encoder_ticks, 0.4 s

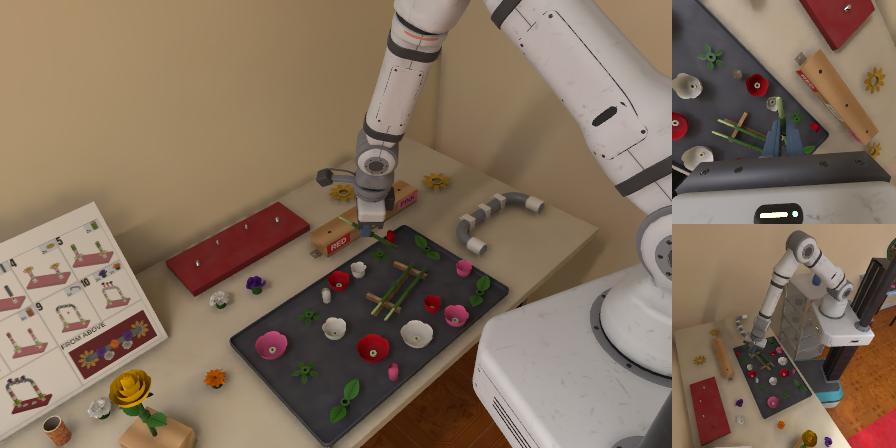R joints -23 47 113 -42 7 -7, 559 188 861, 26 2 -97, 91 -34 24, 6. Torso joints 596. Base. Camera -202 500 1553, 73 -24 -63, -36 -93 -6
1790,2581,3339,1572,2131,1972,6,596,0,0,2048

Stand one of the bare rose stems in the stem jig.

1832,2562,3356,1628,2008,2044,0,596,0,0,2048
